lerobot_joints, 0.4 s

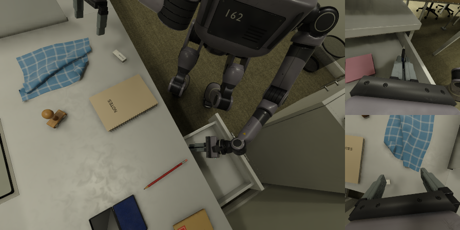R joints 108 -11 81 124 -86 -90 86, 308 -520 379, 39 -18 -90, -36 -93 3, 94. L joints 38 7 -36 53 -100 55 -70, 557 7 74, 22 -80 -56, -96 -28 3, 9. Torso joints 174. Camera 706 -146 848, -34 1 -94, -30 95 12
{"right_j1.pos": 108.0, "right_j2.pos": -11.1, "right_j3.pos": 80.7, "right_j4.pos": 124.3, "right_j5.pos": -86.4, "right_j6.pos": -90.2, "right_j7.pos": 86.1, "right_grip.pos": 100, "left_j1.pos": 38.3, "left_j2.pos": 7.3, "left_j3.pos": -36.2, "left_j4.pos": 52.9, "left_j5.pos": -100.2, "left_j6.pos": 54.5, "left_j7.pos": -70.3, "left_grip.pos": 9, "t1.pos": 173.9}

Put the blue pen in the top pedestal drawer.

{"right_j1.pos": 108.1, "right_j2.pos": -11.1, "right_j3.pos": 80.7, "right_j4.pos": 124.3, "right_j5.pos": -86.4, "right_j6.pos": -90.3, "right_j7.pos": 86.1, "right_grip.pos": 100, "left_j1.pos": 39.5, "left_j2.pos": 3.0, "left_j3.pos": -35.2, "left_j4.pos": 40.6, "left_j5.pos": -97.5, "left_j6.pos": 50.7, "left_j7.pos": -81.1, "left_grip.pos": 0, "t1.pos": 173.9}
